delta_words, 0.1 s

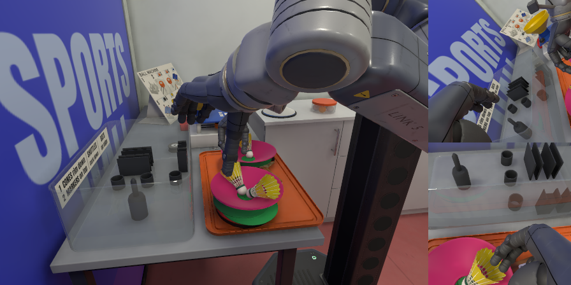R 53 302 621, 16 83 -54, -87 37 32, 24, tips 15 27 125, 24 66 125, 6 66 125, -10 40 66, -21 39 60. L -9 153 356, -25 93 29, 39 37 -84, 96, tips 15 12 123, 21 -106 124, 4 -106 125, -13 -107 122, -28 -104 102. Base. Camera 435, -1 40 91, 100 3 0

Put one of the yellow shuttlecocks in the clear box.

R right 1 down 4 near 2 tipaway 0 close 1t500500500i500500500m500500500r500500499l500500500 L right 0
